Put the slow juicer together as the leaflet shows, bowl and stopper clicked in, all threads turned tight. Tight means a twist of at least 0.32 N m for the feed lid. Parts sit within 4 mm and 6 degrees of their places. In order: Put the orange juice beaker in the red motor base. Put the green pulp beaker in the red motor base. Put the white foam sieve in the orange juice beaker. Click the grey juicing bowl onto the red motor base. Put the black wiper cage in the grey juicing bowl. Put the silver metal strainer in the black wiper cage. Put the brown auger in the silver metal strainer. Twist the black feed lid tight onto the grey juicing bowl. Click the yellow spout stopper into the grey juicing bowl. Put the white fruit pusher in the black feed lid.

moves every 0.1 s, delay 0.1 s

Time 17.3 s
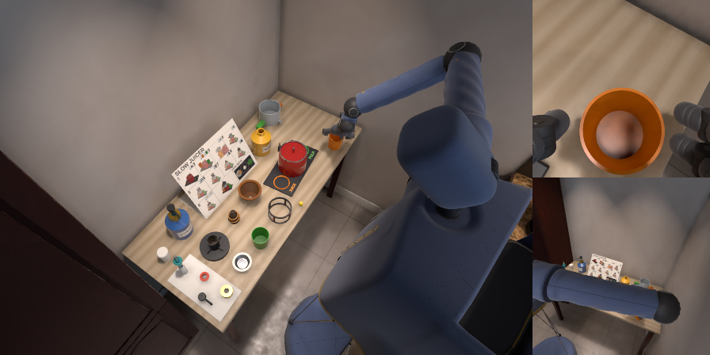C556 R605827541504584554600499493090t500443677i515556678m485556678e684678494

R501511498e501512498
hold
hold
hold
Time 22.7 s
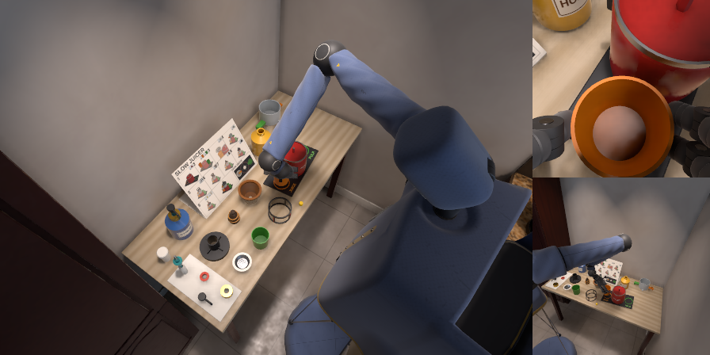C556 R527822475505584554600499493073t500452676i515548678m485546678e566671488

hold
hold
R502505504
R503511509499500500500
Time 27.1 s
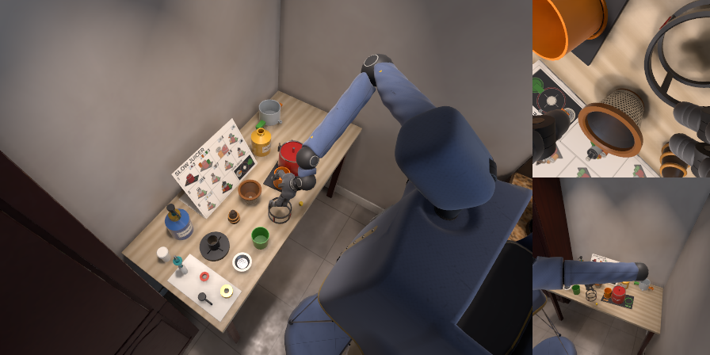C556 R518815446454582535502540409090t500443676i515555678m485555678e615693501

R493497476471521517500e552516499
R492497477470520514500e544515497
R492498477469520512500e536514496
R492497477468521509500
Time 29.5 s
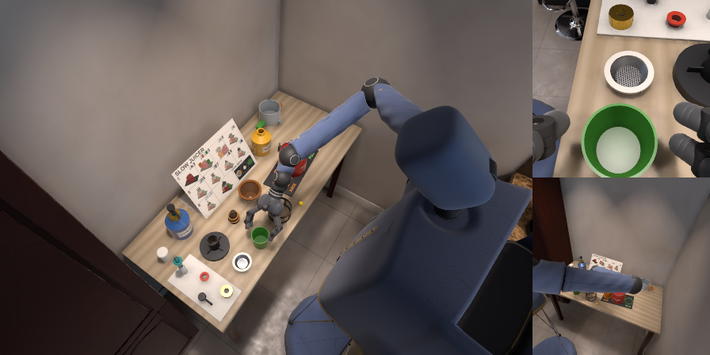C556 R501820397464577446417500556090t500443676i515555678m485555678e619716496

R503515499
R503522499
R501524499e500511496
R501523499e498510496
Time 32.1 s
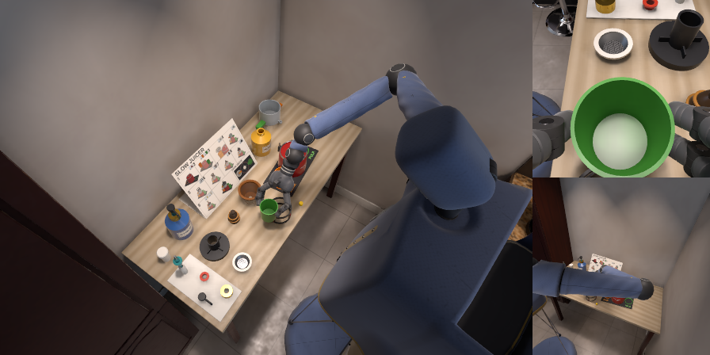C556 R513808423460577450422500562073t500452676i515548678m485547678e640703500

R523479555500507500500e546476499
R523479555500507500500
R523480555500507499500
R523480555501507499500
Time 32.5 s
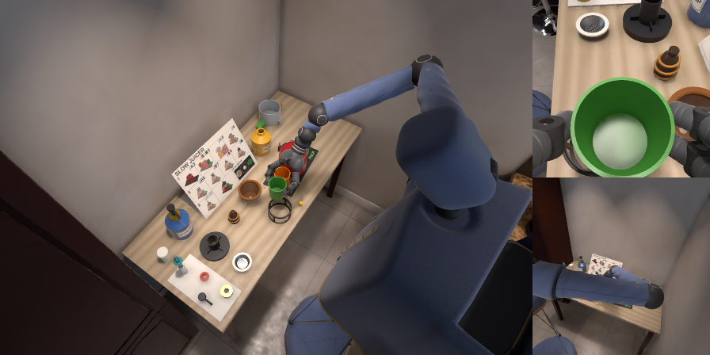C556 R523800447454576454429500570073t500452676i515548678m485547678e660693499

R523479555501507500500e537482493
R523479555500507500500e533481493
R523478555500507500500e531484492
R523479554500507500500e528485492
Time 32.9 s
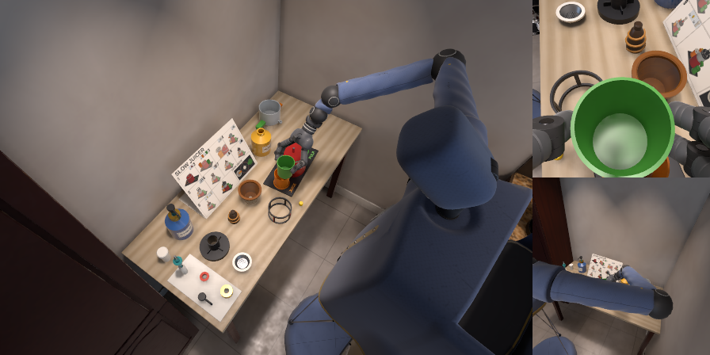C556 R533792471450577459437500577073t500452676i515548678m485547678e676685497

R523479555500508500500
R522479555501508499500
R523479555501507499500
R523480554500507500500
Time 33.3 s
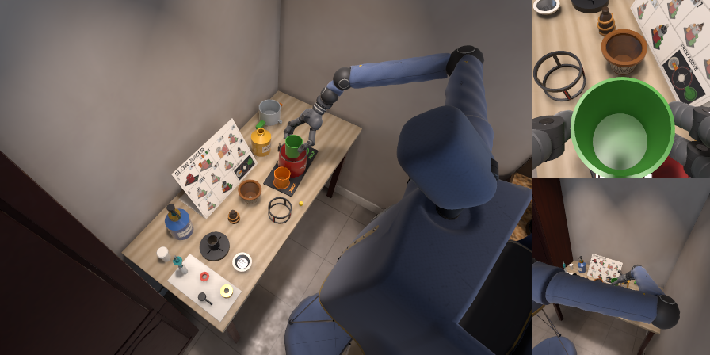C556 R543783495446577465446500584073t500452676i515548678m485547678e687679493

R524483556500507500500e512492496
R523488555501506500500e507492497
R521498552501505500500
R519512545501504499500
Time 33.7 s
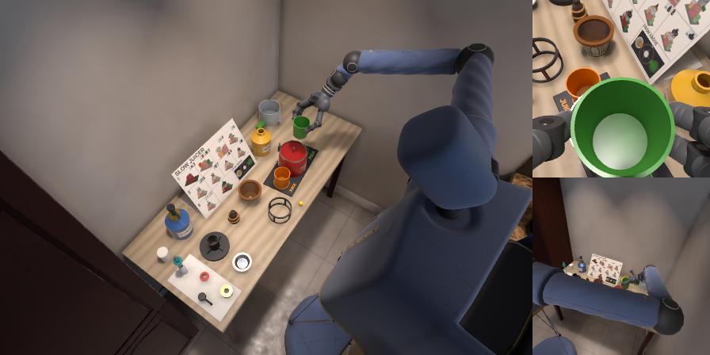C556 R553777519443576470454500589073t500452676i515548678m485547678e693676490

R515529535
R511542527
R507553516e480518507
R504560506e479521506
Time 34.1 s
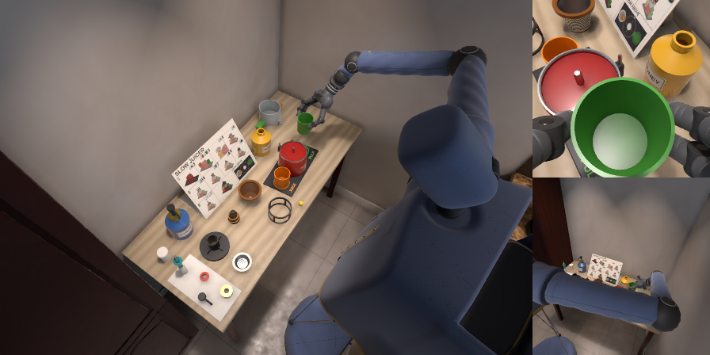C556 R559789533443577471456500590073t500452676i515548678m485547678e689679492

R502562500e478524505
R501559498501501500500e479527504
R500549497e481525503
R500536497e485520502
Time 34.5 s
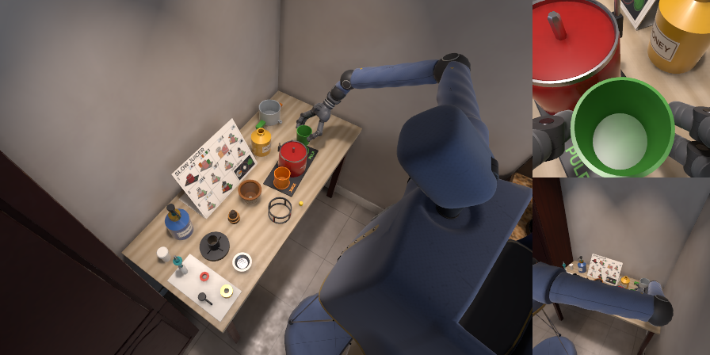C556 R560817536443577472456500590073t500452676i515548678m485547678e681688494

R500517497
R501505497
hold
hold
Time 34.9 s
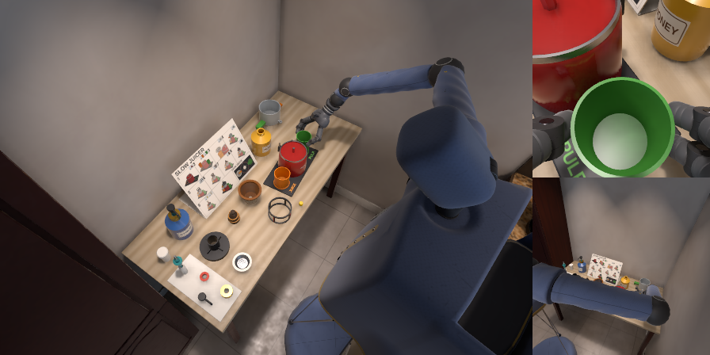C556 R560824535443577472456500590073t500452676i515548678m485547678e678693495

hold
hold
R499498499
hold
hold
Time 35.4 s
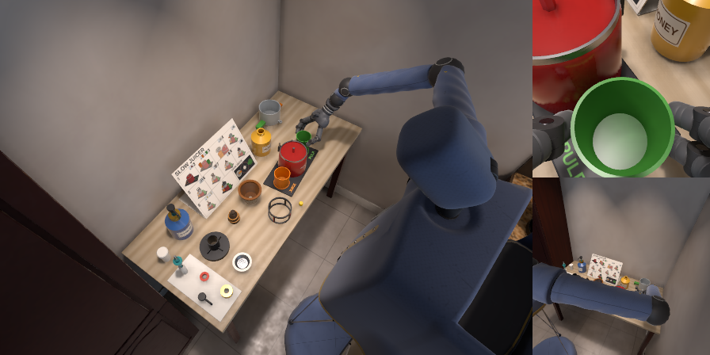C556 R560824535443577472456500590073t500452676i515548678m485547678e678693495

hold
R497504492
R495510486501500499500
R496514488
R499513495
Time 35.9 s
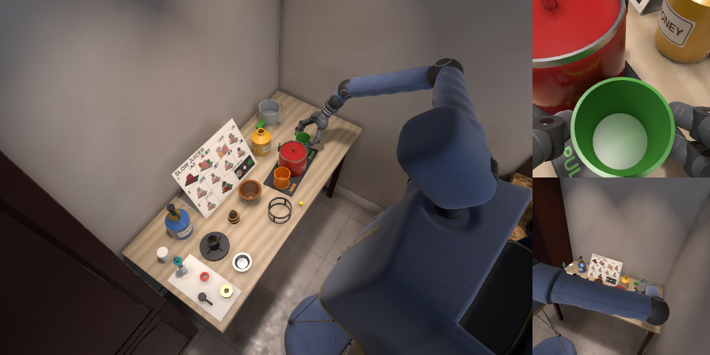C556 R559827533443577473456500590073t500452676i515548678m485547678e677694495

R500508499
R500502499
hold
hold
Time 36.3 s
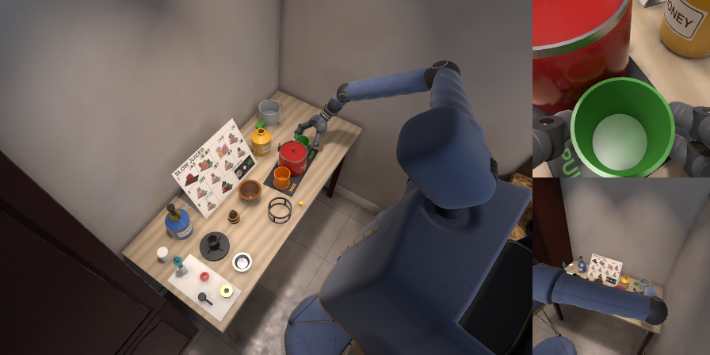C556 R558831532443578473456499590073t500452676i515548678m485547678e676696495

Rt500508500i500493500m500493500
Rt500503500i500498500m500498500
Rt500499500i500501500m500501500
Rt500498500i500502500m500502500
Rt500497500i500503500m500503500
Rt500496500i500504500m500504500
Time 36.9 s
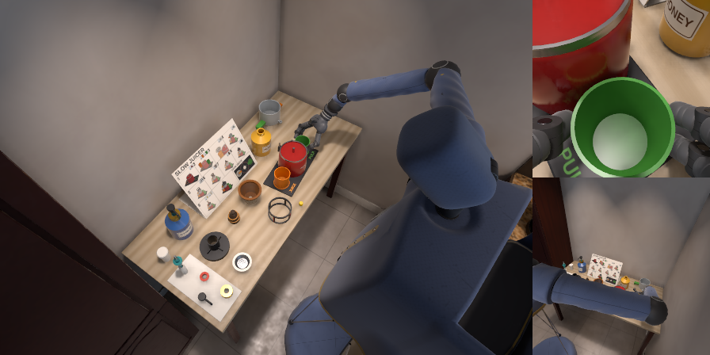C556 R558831532443578473456499590076t500450676i515549678m485549678e676696495

Rt500495500i500504500m500505500
Rm500503500
hold
hold
hold
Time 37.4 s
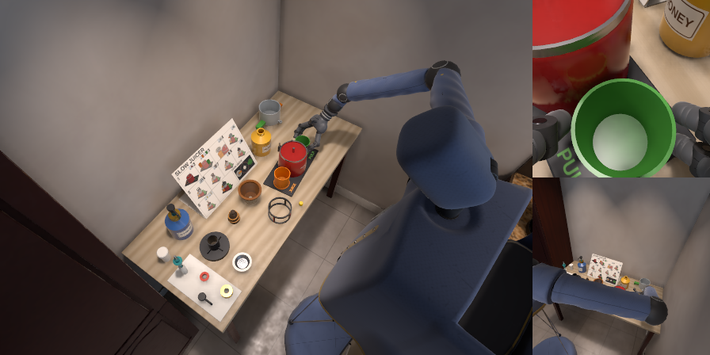C556 R558831532443578473456499590086t500445676i515554678m485554678e676696495

hold
R500484499
R499469498
R498453496501498499500e509478501
R496445492501496497500t500496500i500504500m500504500e507474501
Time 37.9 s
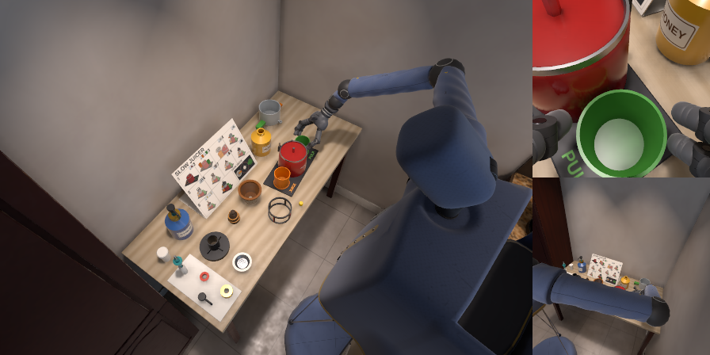C556 R558823532443578473456499590086t500445676i515554678m485554678e679693494

R491442484501495497500t500494500i500506500m500506500e505476502
R488449475501494497500e504482501
R483462464502493496500e497487503
R478474456502491495500e488491505
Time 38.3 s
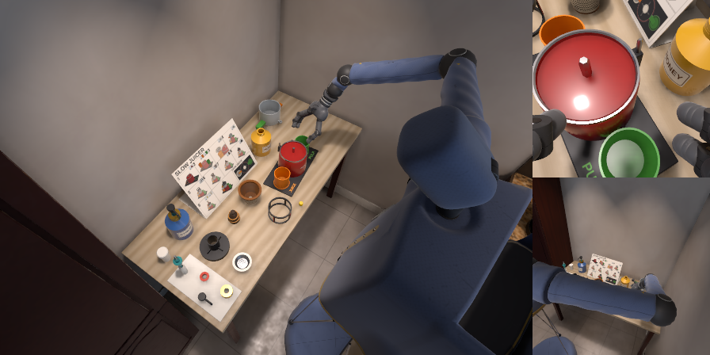C556 R555803526448580472451499587096t500440676i515558678m485558678e683683494

R474488448503490494500e477496509
R472500444503489494500
R472508443504489494500
R473512443504489494500
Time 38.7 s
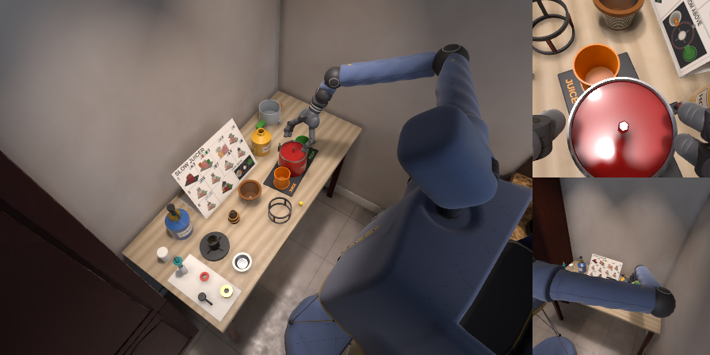C556 R544798503459586469438499579097t500439676i515559678m485559678e677681497

R473514443504489495500e459507510
R473514443505489495500e457507509
R474514444506489496500e454508508
R474514443507489497500
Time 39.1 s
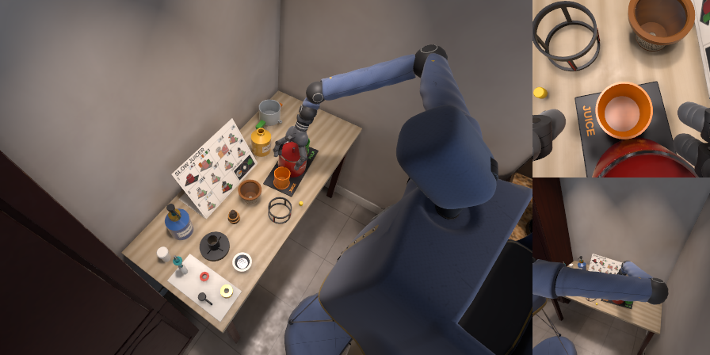C556 R533805480471591470426499568097t500439676i515559678m485559678e660684501

R474514443508489499500
R474514442509489500500e453514502
R474514443509490501500e451513500
R474514443510490501500e448515498
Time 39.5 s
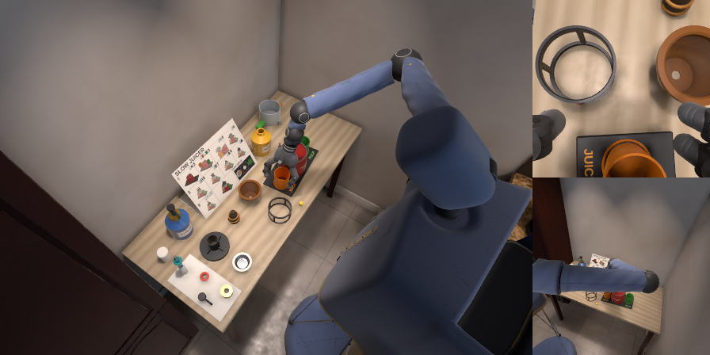C556 R521812457477595477417493555097t500439676i515559678m485559678e640689503

R475515442510490502500e447518495
R475515442509490503500e446519492
R475514444509490503500e445519489
R475514443509491503500e442521485
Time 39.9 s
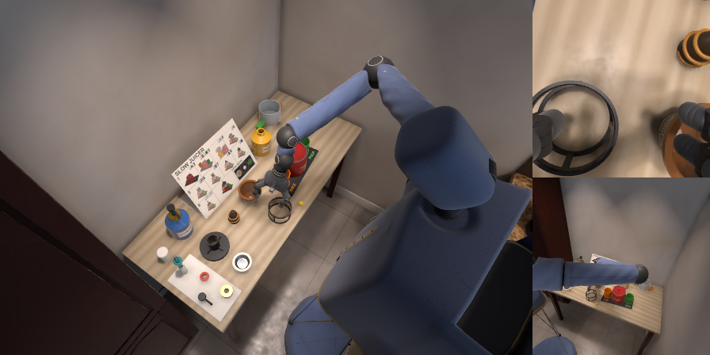C556 R510819433477596487410484540097t500439676i515559678m485559678e617695501

R475515442508491502500e438520481
R475515443507491499500e435522476
R475514447505491496500e436524471
R476513449504491494500
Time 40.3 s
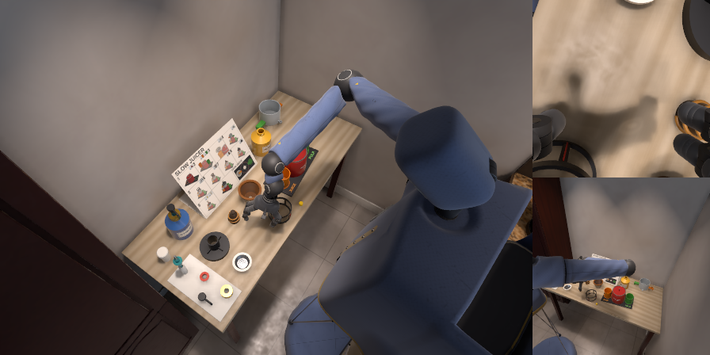C556 R499826410478597494406480526097t500439676i515559678m485559678e590704493

R477512452504492492500
R477512453503493490500
R477512452503493489500e433508454
R476513449503494490500e436508449
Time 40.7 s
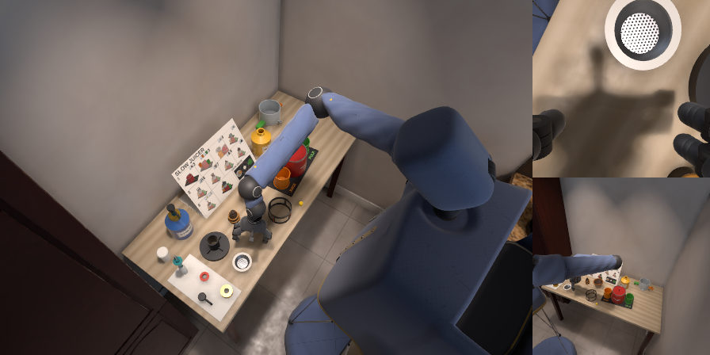C556 R490832391491599497401491514097t500439676i515559678m485559678e562711478

R477512451503495493500e445509450
R482510460503496496500e461509460
R488506473e477507474
R494502487
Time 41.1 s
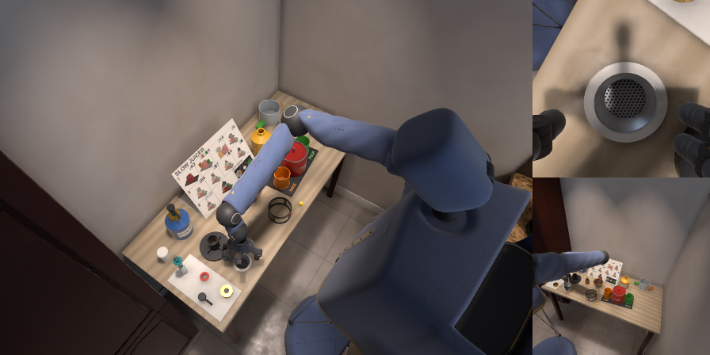C556 R481837373500600500400500507097t500439676i515559678m485559678e538715458

R499500496
hold
hold
hold
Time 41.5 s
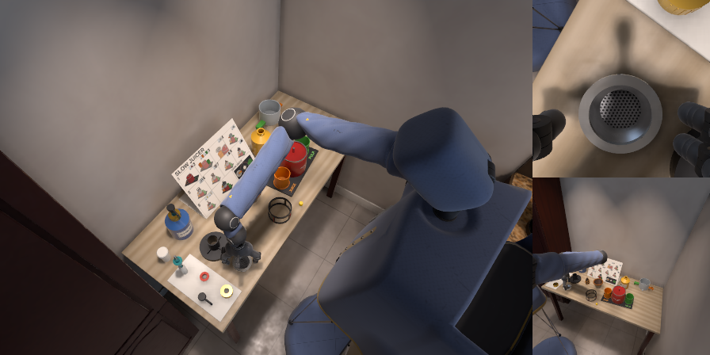C556 R480837371500600500400500507097t500439676i515559678m485559678e536716455

hold
hold
R500500499
hold
hold
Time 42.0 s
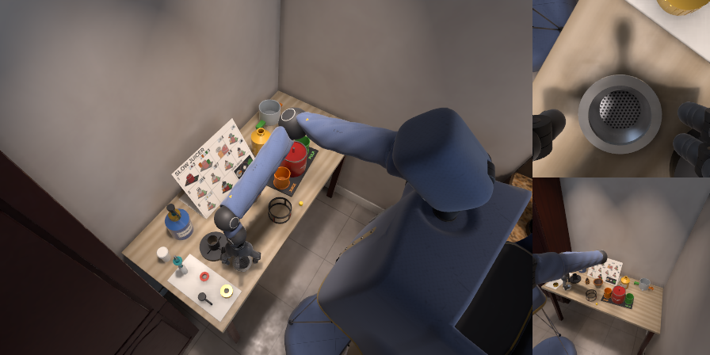C556 R480837371500600500400500507097t500439676i515559678m485559678e536716455

hold
R502506499
R503514500
R503518500
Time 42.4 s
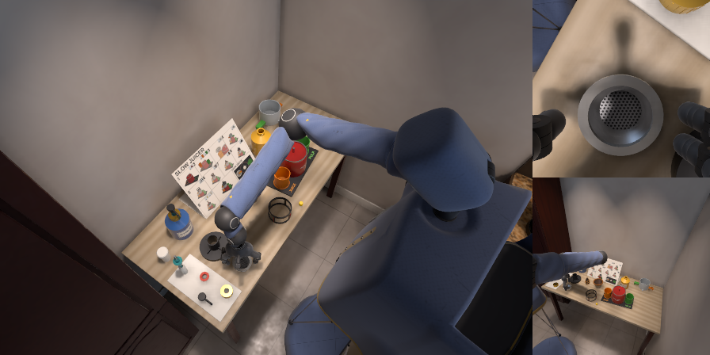C556 R481839371500600500400500507097t500439676i515559678m485559678e536716455

R501516499
R500509499
hold
hold
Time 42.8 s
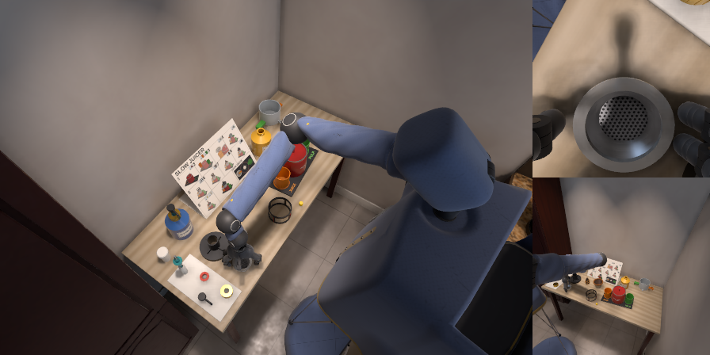C556 R481845371500600500400500507097t500439676i515559678m485559678e537721454

Rt500506500i500496500m500496500
Rt500507500i500489500m500489500
R499499499t500508500i500489500m500489500
Rt500502500i500495500m500495500
Ri500500499
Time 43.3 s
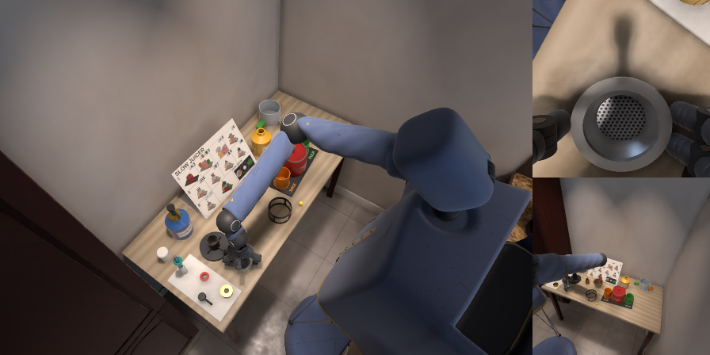C556 R481845371500600500400500507083t500445676i515551678m485551678e538721454

Rt500504500i500498500m500498500
Rt500505500i500497500m500497500
Rt500506500i500496500m500496500
Ri500495500m500495500
Rt500505500
Rt500505500
R500497499
R501486500
R502473502500501500500e499483508
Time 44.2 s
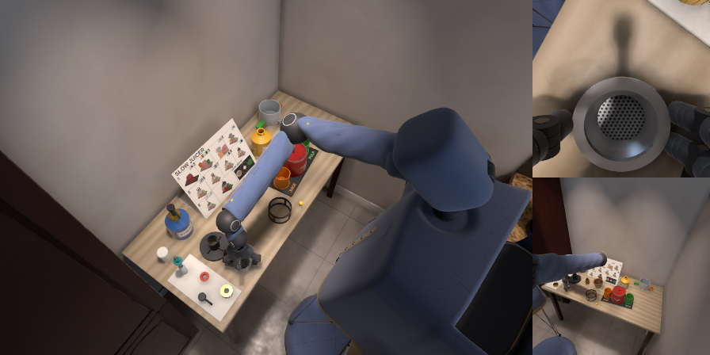C556 R481845371500600500400500507079t500447677i515549678m485549678e537721454

R504465510500503500500e502477514
R508463519501505500500t500505500i500495500m500496500e508473522
R514470531500507500500e513464529
R518478542500509499500e521464534
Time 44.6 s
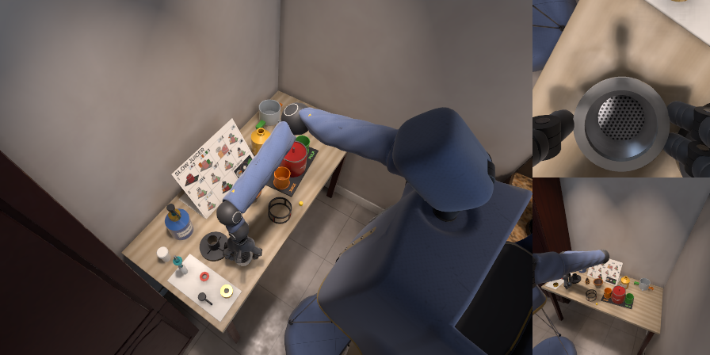C556 R483832376499600501401499511078t500448677i515548678m485549678e539712460

R522484551500511499500e534475538
R524488554500512499500e543484539
R524489556500512500500e547487537
R524490554500512499500t500506499m500496499e548489534
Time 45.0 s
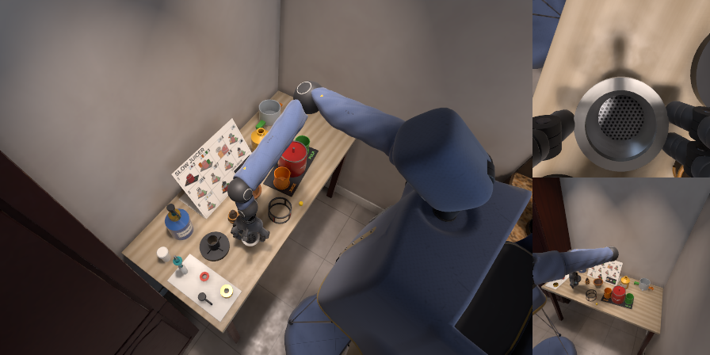C556 R492825396499600501403499526077t500448677i515547678m485548678e552700475

R524490554500512499500e550489532
R524490555500512499500e550487529
R524490555501512500500e551487527
R524490555501513500500t500504500m500496500e551487524
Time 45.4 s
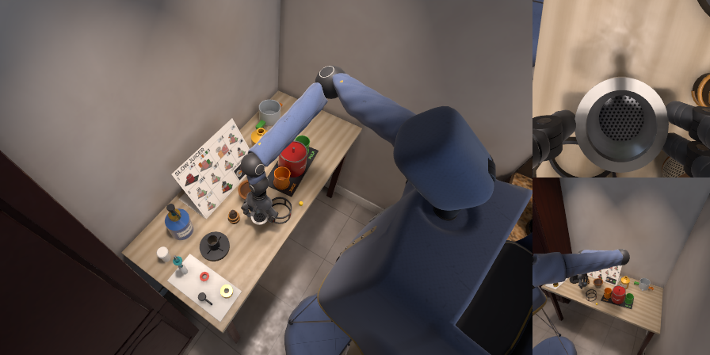C556 R502821420500600500409500542075t500450676i515547678m485547678e573695489

R524489555500513500500t500503500m500497500e551487521
R524488555500512499500t500502500i500498499
R524489555501512499500t500502500m500498500
R524490555501512500500t500501500i500499500m500499500e548488513
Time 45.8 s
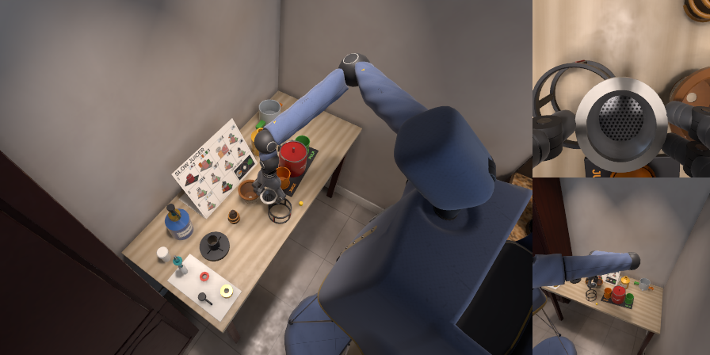C556 R511817440499600500418499557075t500450676i515547678m485547678e595689498

R524490553501511500500
R522490551501510500500t500502500i500498500
R518495542500508500500t500504500i500497500m500497500
R513502531500505499500i500496500
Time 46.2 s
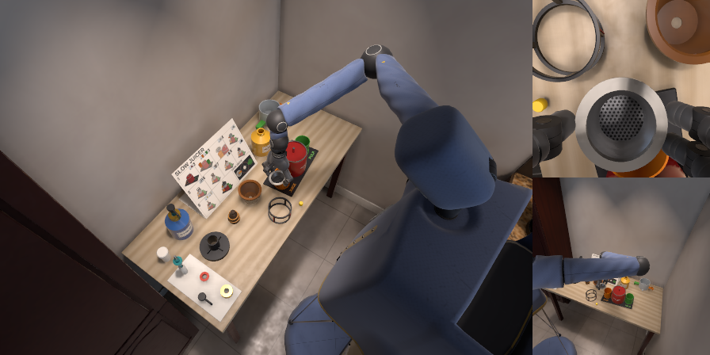C556 R522813464500600501428499569075t500449677i515547678m485547678e614684503

R508512518501503499500t500505500m500496500
R504517509501502500500t500504500m500497500
R502513503t500503500i500498500
Rt500502500m500498500
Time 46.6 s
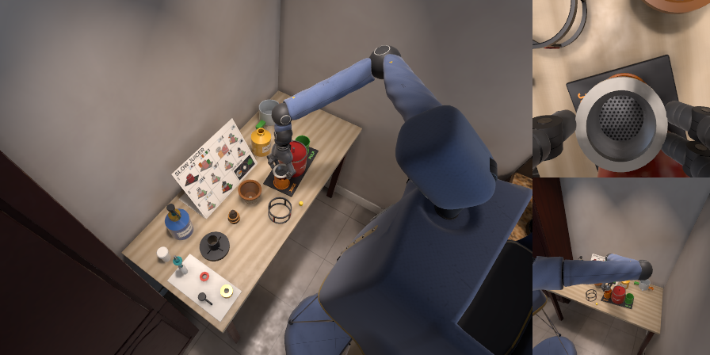C556 R527817476500600500434500575074t500450677i515547678m485547678e620686503

hold
Rm500499500
Rt500501500i500499500
hold
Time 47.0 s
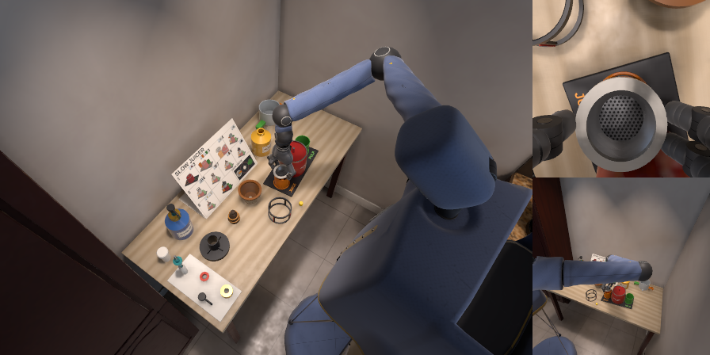C556 R527818477500600501434500575075t500450677i515547678m485547678e621687503

hold
R500498498t500502500i500498500
Rt500503500m500498500
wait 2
R503501503500500499500
R505504507
R504508506500500499500
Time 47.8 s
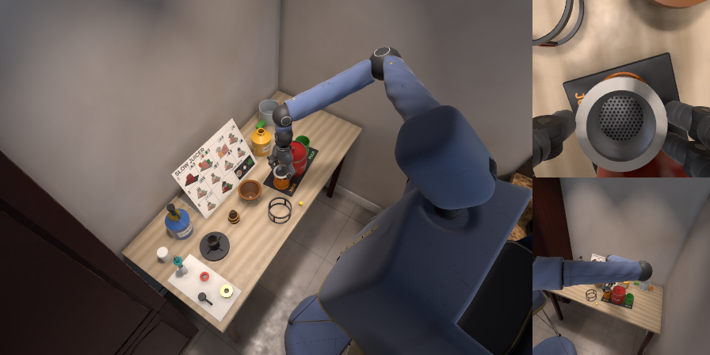C556 R527819477501600501434500575075t500450677i515547678m485547678e621687503

R501511502
R500513498t500502500
R500512498
R500507498
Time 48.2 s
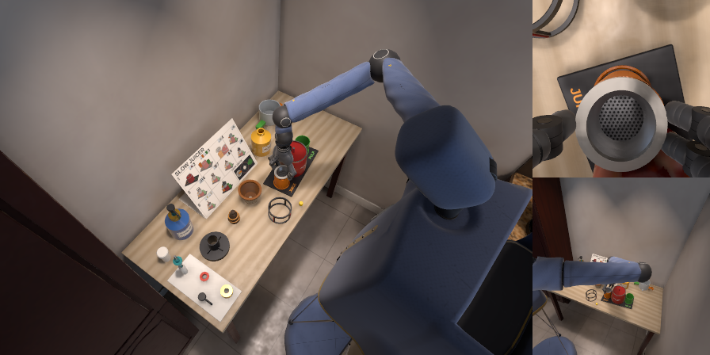C556 R528824479502600500434501575075t500450677i515547678m485547678e620690503

hold
Rt500503500i500496500m500497500
R501500499t500504499i500495499m500496500
Ri500496500m500497500
R500499498t500501500i500499500m500499500
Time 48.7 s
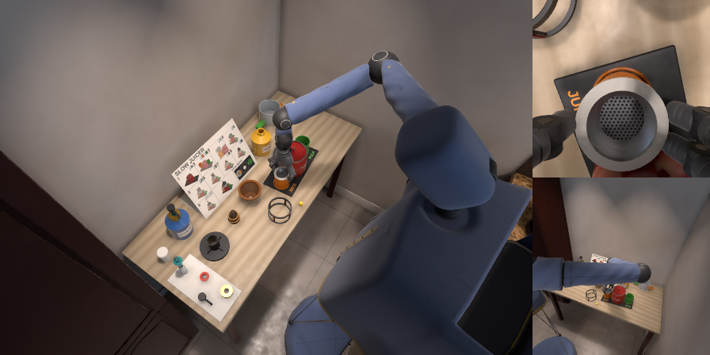C556 R528826479501600501434500575075t500450677i515547678m485547678e620691502

R500498497t500499500i500501500m500501500
Rt500498500i500502500m500502500
Rt500496500i500504500m500504500
Rt500495500i500505500m500505500
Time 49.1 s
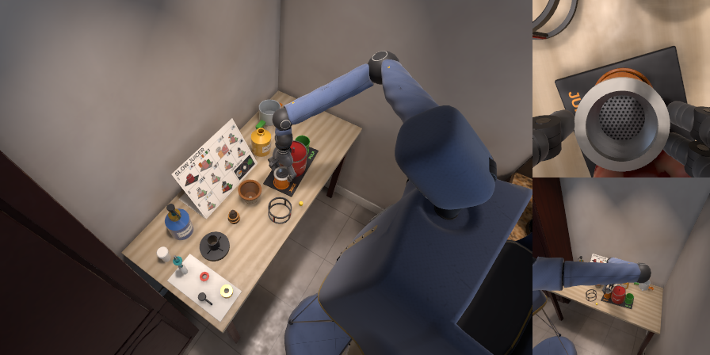C556 R528826478501600501434500575078t500448677i515549678m485549678e620691502

Rt500492500i500508500m500508500
Rt500495500
hold
hold
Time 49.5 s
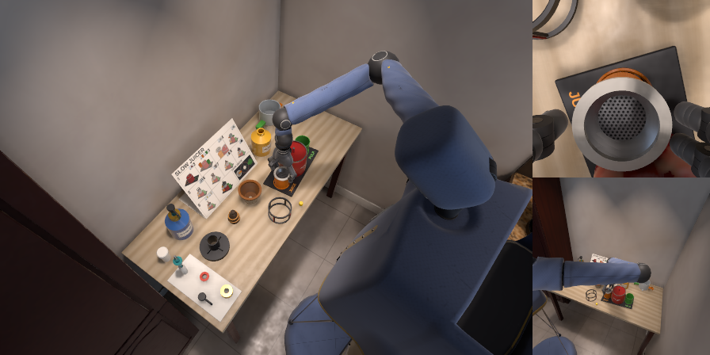C556 R528825478501600500434501575092t500441677i515556678m485556678e620691502

hold
R500484499500501500500
R499468501499502500500t500496500i500504500m500504500
R498452506499504501500t500488500i500513500m500513500
R499445513498507502500t500481500i500520500m500520500e521472505
